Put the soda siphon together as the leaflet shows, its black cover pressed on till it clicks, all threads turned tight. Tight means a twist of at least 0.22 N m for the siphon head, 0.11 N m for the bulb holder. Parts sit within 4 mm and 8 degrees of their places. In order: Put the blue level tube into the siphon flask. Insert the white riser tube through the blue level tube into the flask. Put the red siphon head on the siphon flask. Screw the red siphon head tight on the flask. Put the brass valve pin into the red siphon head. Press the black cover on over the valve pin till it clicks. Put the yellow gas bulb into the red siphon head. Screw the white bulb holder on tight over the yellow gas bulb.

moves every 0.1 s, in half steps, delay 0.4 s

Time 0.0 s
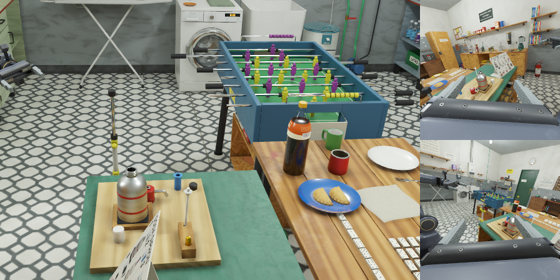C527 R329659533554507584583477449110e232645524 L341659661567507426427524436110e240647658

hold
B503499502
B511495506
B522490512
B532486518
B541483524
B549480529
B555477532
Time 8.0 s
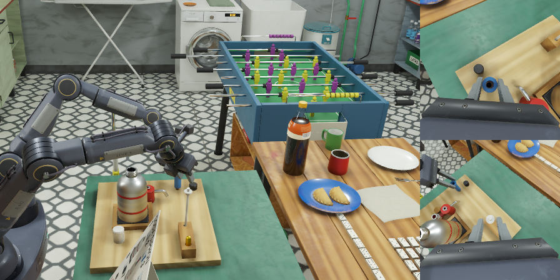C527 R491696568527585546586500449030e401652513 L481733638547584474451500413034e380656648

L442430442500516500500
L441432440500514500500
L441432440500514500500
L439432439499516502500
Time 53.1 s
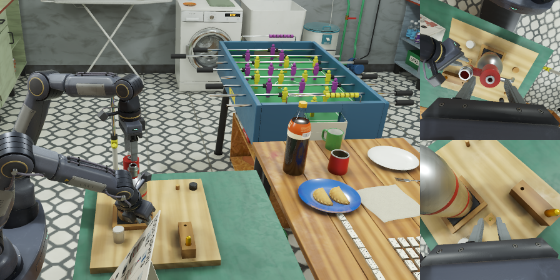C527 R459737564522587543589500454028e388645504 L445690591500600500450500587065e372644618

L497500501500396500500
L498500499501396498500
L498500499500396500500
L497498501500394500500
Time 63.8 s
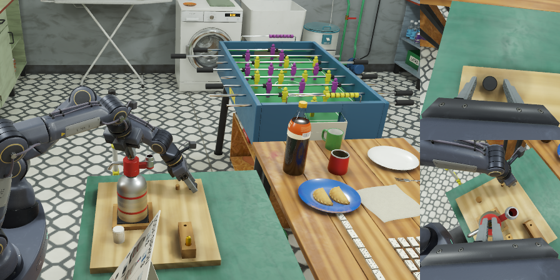C527 R445691592513588546596500473008e379640512 L496750642553584508515500401053e394669651

R499494497 L496492499
R500470487500504500500 L493468496500502500500
R506450475502510501500 L485440493500506500500
R527472452503522499500 L466420487500508500500
R554510433503534499500 L447410482500510500500
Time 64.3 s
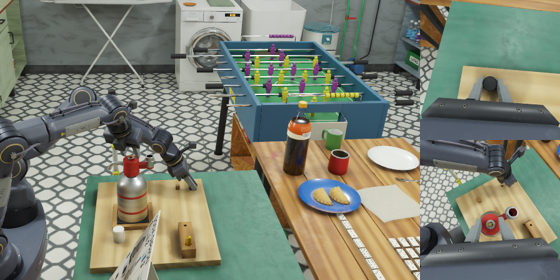C527 R445691592513588546596500473038e379640512 L496750641553584508515500401031e394669651

R564540428503538499500 L432416475500512500500
R567556431503538499500 L425422473500512500500
R566566437501538498500 L420428469499512502500
R565570438501538498500e520508498 L419430464499512502500
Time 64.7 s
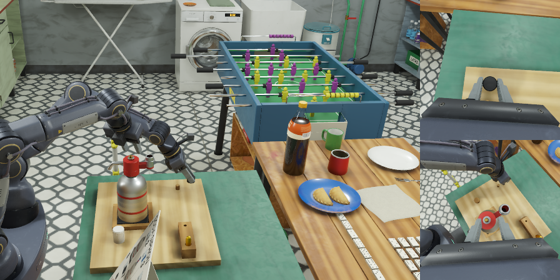C527 R448685587517587546593500465038e377640509 L492739640554584506512500401031e388664652

R564572440501540498500 L421430459500512500500
R562570442501538498500 L427430450500512500500
R563572440501538496500 L432426441499512502500
R563572440503538497500e530510530 L441426434499512502500
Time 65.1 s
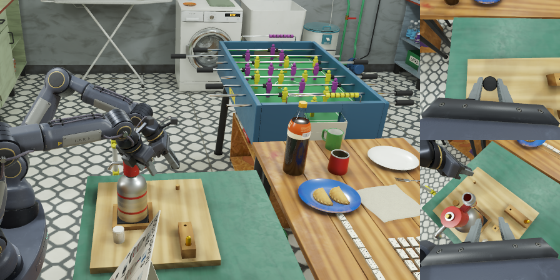C527 R462696572530586540580500440038e378640507 L477722634554584502503500400031e372653653

R562574442503540497500e533512550 L450428426500512500500
R558572447501538496500e536516561 L457430422500512500500
R548564460499530497500e536518561 L463430415500512500500
R534548479499520497500e530518553 L466438412499512502500
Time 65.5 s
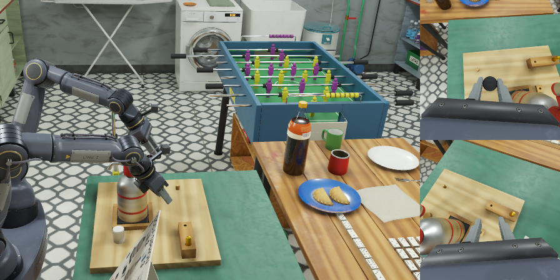C527 R477712559542586530559500419038e383642509 L461706624554584497494500400031e356645651

R515526492e517512533 L469454411499512502500
R503508497 L470474415500510500500
L479504445501508498500
L489526476
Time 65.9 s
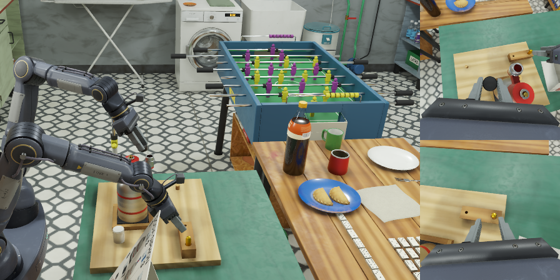C527 R489728548549585519535500406038e391645520 L452691607554584492485500401031e350642647

L497522495498502499500
L498508499
hold
hold
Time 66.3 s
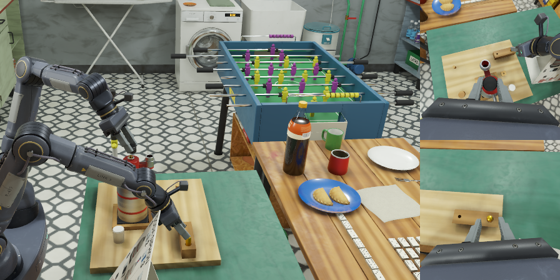C527 R492731547551584517532500405038e393647524 L446686591553584489478501402031e353642645

hold
hold
hold
hold
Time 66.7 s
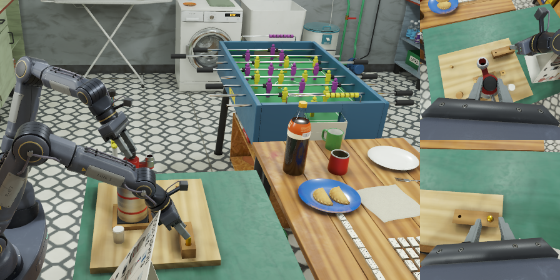C527 R492731547551584517532500405038e393647524 L446689590553584488477500403031e353642645

hold
L497500501
L499502502
L499504502
L497506501
L498508499
L498510499
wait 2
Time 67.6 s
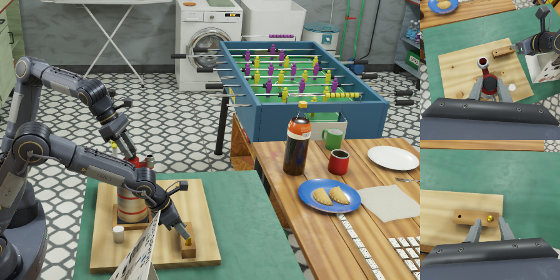C527 R492731547551584517532500405038e393647524 L446690590553584488477500403031e352642645

hold
L498506499
L498510499
L498514499
L497518501
L497522501
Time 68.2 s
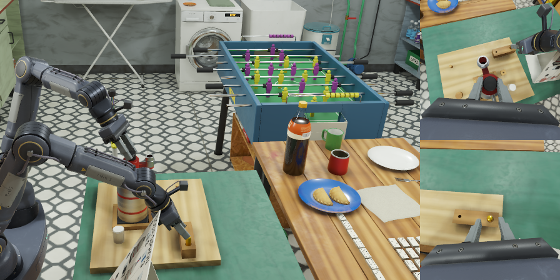C527 R492731547551584517532500405038e393647524 L446691590553584488477500403031e352642645

L497526501
hold
hold
L498518499
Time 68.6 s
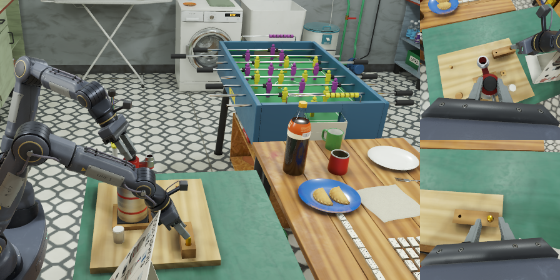C527 R491731547551584517532500405038e393647524 L446691590554583487477500403031e352642645

L498512499
L498506499
L498502499
L498500499
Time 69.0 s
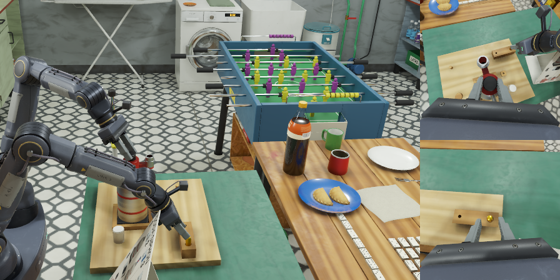C527 R492731547551584517532500405038e393647524 L446691590555583487477500403031e351642645

hold
hold
R505520504 L498496499
R515540507e526518525 L498494499
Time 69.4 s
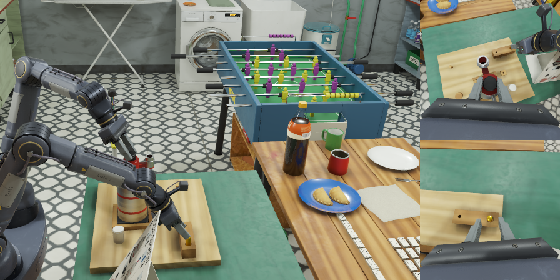C527 R492731547551584517532500405038e393647524 L446691590553584488477500403031e352642645

R517544507e528522532
R513536506e523520526
R506520502e514512515
R501506498
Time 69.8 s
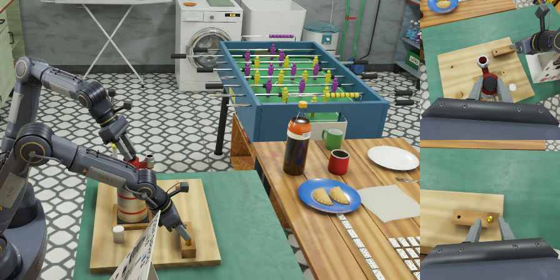C527 R493734547551585517532500405038e394647524 L446691590553584488477500403031e352642645

hold
hold
R498498499500500500473 L498494499500500500527
hold
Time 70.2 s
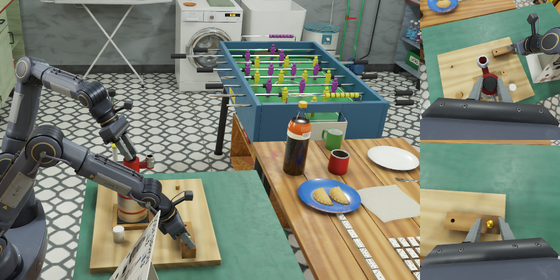C527 R495741548551585517532500405038e398651530 L446691590552584488477500403031e352642645

hold
L496498501
hold
hold
hold
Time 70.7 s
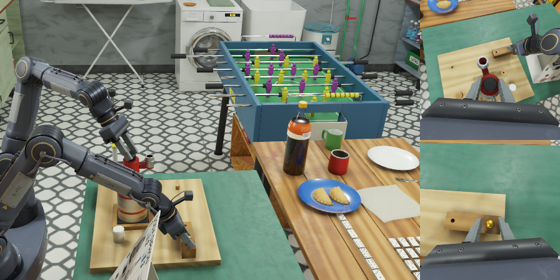C527 R495741548551585517532500405038e398651530 L446690590553584488477500403045e353642645

hold
R498490499500500500493 L492484504500498500500
R498472499e488494511 L482458511500494500500
R497456501e483492516 L472446535499486502500
R497448501 L464458570501474504500
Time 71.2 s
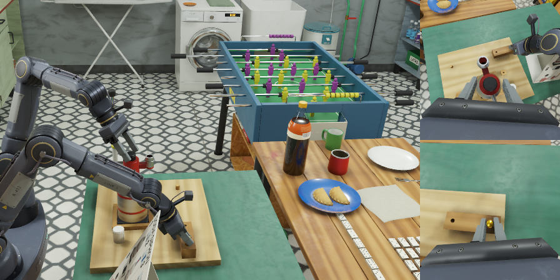C527 R495741548551585517532500405016e398651530 L446691590553584488477500403058e352642645

R494442505500494500500 L462476597501466504500
R490432514500484500500 L462490603501466504500
R479422527500476500500 L469502595501470504500
R469418541500470500500 L475514574501476503500
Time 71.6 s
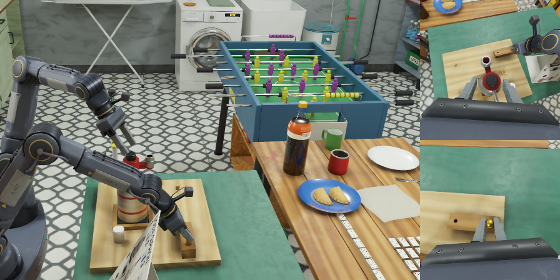C527 R495736548551585517532500405016e396650531 L443684594552585490482500402058e348641645

R459416550500466500500 L483516549501482503500
R456420555500466500500 L490508520
R454420559502466501500 L496500505500498500500
R453424559502466501500 L498498499
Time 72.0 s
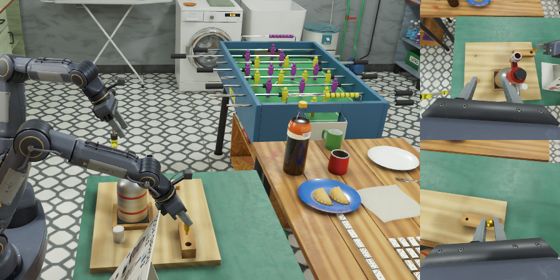C527 R493722551549585522541500409016e391646528 L435681615551586503506500400058e335640645

R451428558500466500500
R447428563500466500500
R449430564500468500500
R447432563500466500500
